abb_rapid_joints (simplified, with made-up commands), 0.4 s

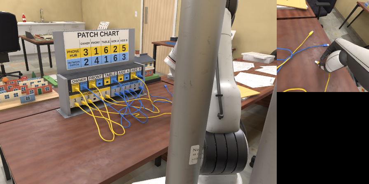R joints 13 18 110 -48 59 112, 581 -202 33, 30 14 -95, -41 -88 -25, 2, tips 21 49 177, 22 83 178, 9 62 106, -14 57 94, -30 56 85. Torso joints 369. Base. Camera -304 305 508, 90 -26 -36, -27 -96 2
MoveAbsJ [12.9,18.0,110.4,-47.9,59.5,111.8], v10, fine, tool0;
g_MoveTo 2.3;
Set_thumb [21.3,49.3,176.8];
Set_index [22.3,83.4,178.0];
Set_middle [8.9,62.3,105.6];
Set_ring [-14.1,57.2,93.8];
Set_little [-30.0,55.9,84.5];
Set_torso [369.4];
Set_base [0.0,0.0,0.0];

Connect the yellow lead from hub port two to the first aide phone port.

MoveAbsJ [12.8,18.3,110.3,-48.2,59.4,112.4], v10, fine, tool0;
g_MoveTo 2.4;
Set_thumb [21.4,49.2,176.8];
Set_index [22.2,83.5,178.1];
Set_middle [8.8,62.0,106.0];
Set_ring [-14.4,57.3,93.3];
Set_little [-30.4,56.0,84.3];
